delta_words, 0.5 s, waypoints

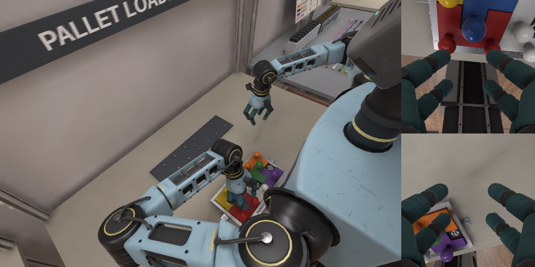R 190 642 621, 0 100 0, 90 0 44, 40, tips 19 -28 131, 19 28 131, -19 28 131, -19 -28 131. L 97 677 281, 29 94 -20, 58 0 82, 35, tips 19 26 131, 19 -26 131, -19 -25 131, -19 25 131. Base. Camera 1651, -6 76 65, 100 8 0

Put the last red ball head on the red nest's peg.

R left 1 near 1 tipaway 0 open 1t500500500i500500500m500500500r500500500 L left 191 up 27 near 32 tipaway 5 ccw 27 tipleft 14t500500500i500500500m500501500r500500500 B500500500
